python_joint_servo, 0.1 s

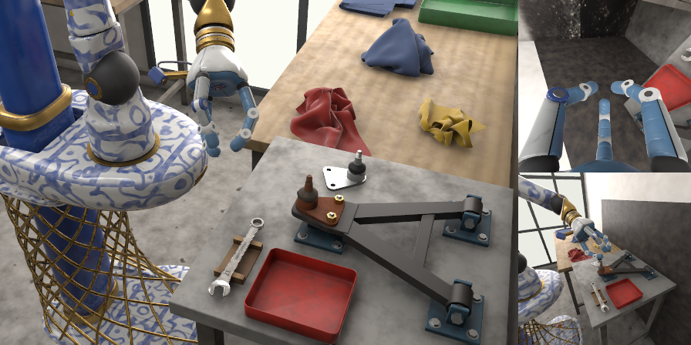R joints 11 -14 2 132 -69 46 -50, 410 -228 339, 37 -75 -54, 26 65 -71, 24, tips 0 -20 147, 18 10 146, -18 10 146. Torso joints 519. Base. Camera 692 -812 801, -28 73 -62, 93 36 0
arm.servo_j([0.192, -0.239, 0.032, 2.295, -1.206, 0.811, -0.867])
arm.gripper.move(0.024)
arm.move_thumb(0.000, -0.020, 0.147)
arm.move_index(0.018, 0.010, 0.146)
arm.move_middle(-0.018, 0.010, 0.146)
torso.move(0.519)
base.move(0.000, 0.000, 0.000)

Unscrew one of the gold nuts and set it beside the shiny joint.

arm.servo_j([0.139, -0.183, 0.001, 2.244, -1.052, 0.806, -0.476])
arm.gripper.move(0.025)
